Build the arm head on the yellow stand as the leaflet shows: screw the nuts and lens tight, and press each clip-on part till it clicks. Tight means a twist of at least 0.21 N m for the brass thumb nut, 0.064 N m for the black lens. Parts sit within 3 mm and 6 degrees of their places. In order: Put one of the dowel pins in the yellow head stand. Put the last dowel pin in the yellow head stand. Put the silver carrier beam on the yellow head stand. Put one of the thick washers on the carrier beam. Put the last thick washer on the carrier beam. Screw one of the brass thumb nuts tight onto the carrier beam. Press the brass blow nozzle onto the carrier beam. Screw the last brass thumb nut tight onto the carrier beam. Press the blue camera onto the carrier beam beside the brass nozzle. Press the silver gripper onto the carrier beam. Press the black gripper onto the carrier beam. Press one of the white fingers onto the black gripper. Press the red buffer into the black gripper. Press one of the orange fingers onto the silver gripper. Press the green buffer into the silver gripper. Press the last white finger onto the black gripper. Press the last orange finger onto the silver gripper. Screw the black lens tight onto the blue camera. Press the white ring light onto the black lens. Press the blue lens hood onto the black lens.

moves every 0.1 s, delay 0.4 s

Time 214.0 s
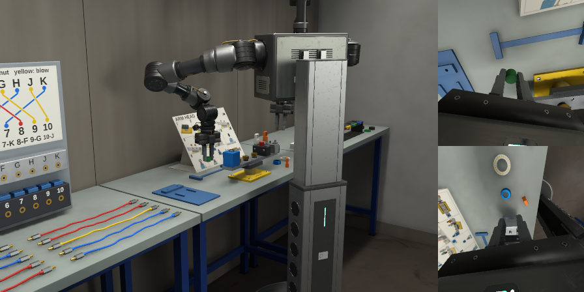C512 R581605822494599492590502457023e626505863 L486623762500600501585500552023e433526749

R543529523504489498500e552530496 L532474538500489500500e531470556
R539532522503490498500e547531493 L536474535500489500500e536465553
R529529516502493499500e531524492 L538475531500490500500e537469546
R517523508502496499500 L540476527500490499500e539476539
R505515503 L542478523500490499500e540479535
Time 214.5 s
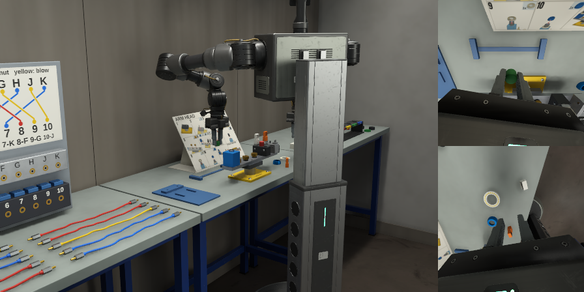C512 R604619835498600497597501476028e651517864 L499609784499600500575500566023e447514779

R500507500 L545479519500490500500e546481535
L548481516500490500500e552475533
L551484514500490500500e555473529
L554488510500490500500e555482525
L554494507500491500500e554494521
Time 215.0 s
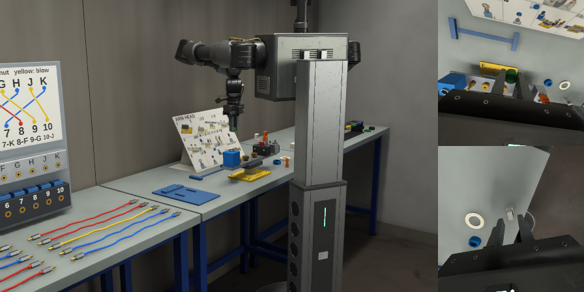C512 R615631841501600500599499485028e660525861 L523595800499600500560500580023e469501800

L551504504500492499500e550506518
L546517501500492499500e547518515
L536530500500494499500e537529511
L523540500
L511539500501498500500
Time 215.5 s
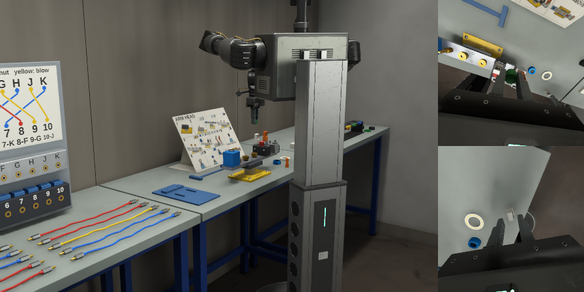C512 R615631841500600500599500485028e660525861 L550591805499600500545501589023e498494813

L503529499501499500500e502532500
L500517499
hold
hold
R501500500
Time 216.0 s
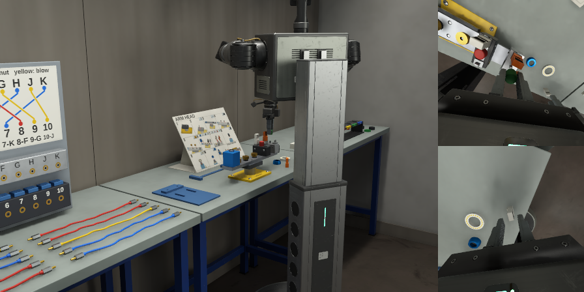C512 R615631841500600500599500485028e660525861 L562607805499600500539501592023e510511816

L500500500
hold
hold
L499503499
L500506499
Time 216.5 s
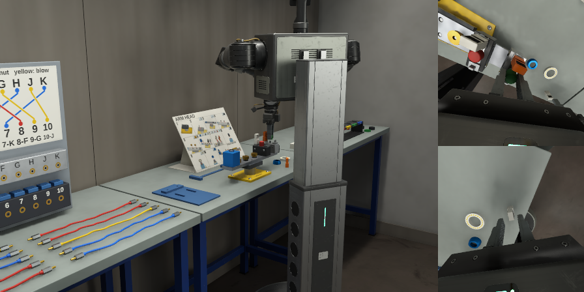C512 R615631841500600500599500485028e660525861 L562610804499600500539500592023e510513816

L500506500
L501504500
L500503500
L500503499
L500503499
